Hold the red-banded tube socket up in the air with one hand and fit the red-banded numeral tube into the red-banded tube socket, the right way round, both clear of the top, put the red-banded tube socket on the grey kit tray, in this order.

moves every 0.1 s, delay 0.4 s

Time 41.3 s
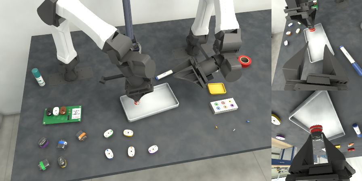C555 R504685374540592498504501600030 L539661389413544479495536593044

hold
hold
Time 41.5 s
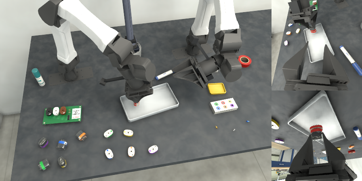C555 R504689375538592499504500600030 L539661389413544479495536593044

hold
R503501497
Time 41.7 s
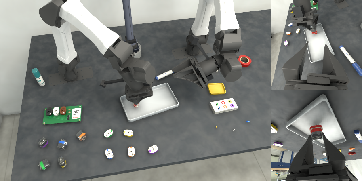C555 R503692375538593499504500600030 L539661389413544479495536593044

hold
hold
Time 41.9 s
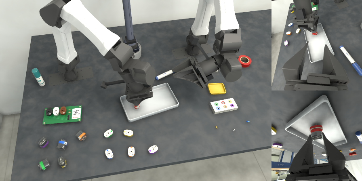C555 R504693375538592498504501600030 L539661389413544479495536593044

R501503498
R501504499
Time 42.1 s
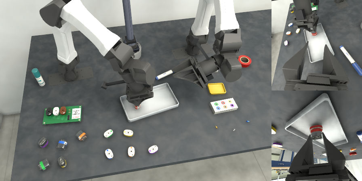C555 R505693375539592497504502600030 L539661389413544479495536593044

hold
R501503499
hold
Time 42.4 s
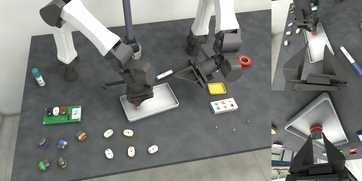C555 R505694375539592497504502600030 L539661389413544479495536593044

hold
R500500500500500500500
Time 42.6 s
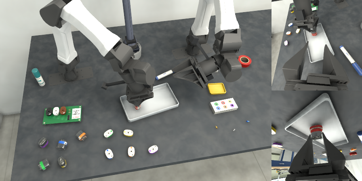C555 R505694375539592497504502600030 L539661389413544479495536593044

hold
hold
hold
R500500500
hold
hold
hold
R500500500
hold
hold
hold
R500500500500500500526
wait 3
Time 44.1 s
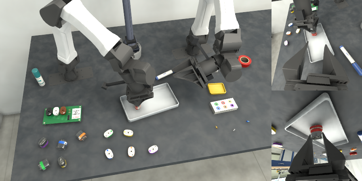C555 R505694375540592497504502600030 L539661389413544479495536593044

R500499500
R501488499
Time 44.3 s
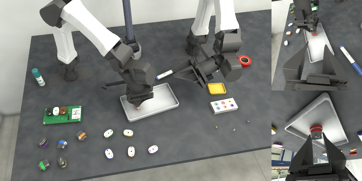C555 R505694375540592497505502600043 L539661389413544479495536593044

R501474498500500499500
R499458499
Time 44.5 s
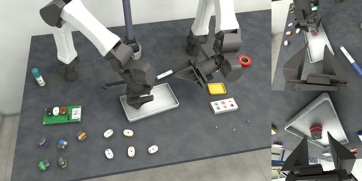C555 R505694375540592497505502600056 L539661389413544479495536593044

R494449502501499500500
R490450505
R486457508
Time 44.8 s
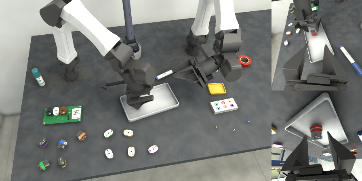C555 R505693375540592497505502600056 L539661389413544479495536593044

R485468509
R485477509
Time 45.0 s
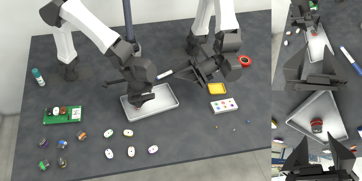C555 R506688373542591495505503600056 L539661389413544479495536593044

R488486508
hold
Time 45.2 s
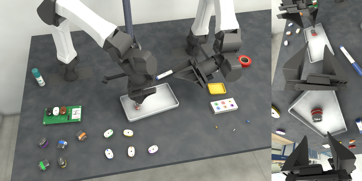C555 R507679372544589494505504600056 L539661389413544479495536593044

R493497505502498502500
hold
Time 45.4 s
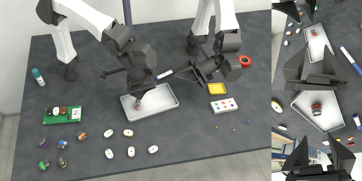C555 R506673373544590494505504600056 L539661389413544479495536593044

hold
hold
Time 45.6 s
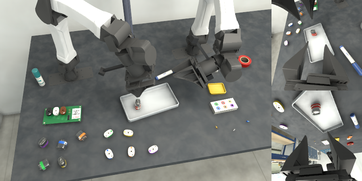C555 R505670373542590495505503600056 L539661389413544479495536593044

hold
hold
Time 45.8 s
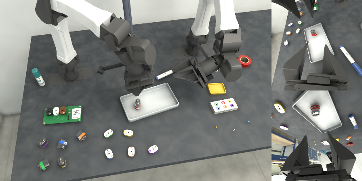C555 R504670374541591496505502600056 L539661389413544479495536593044

hold
hold
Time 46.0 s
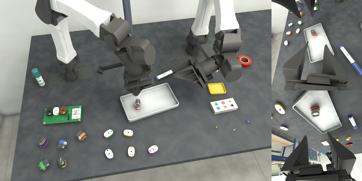C555 R503670374541591496505502600056 L539661389413544479495536593044

hold
hold
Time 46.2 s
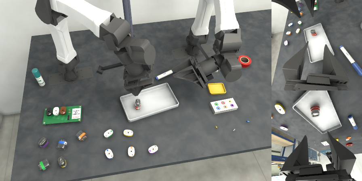C555 R503670374541591496505502600056 L539661389413544479495536593044

hold
hold
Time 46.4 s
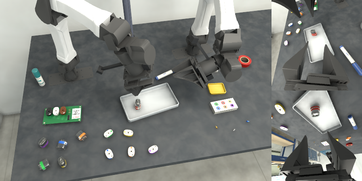C555 R503670374541591496504502600056 L539661389413544479495536593044

hold
hold
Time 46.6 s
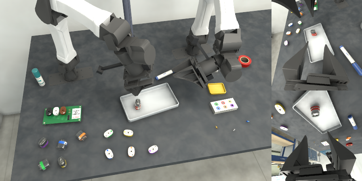C555 R503670374541591496504502600056 L539661389413544479495536593044

done
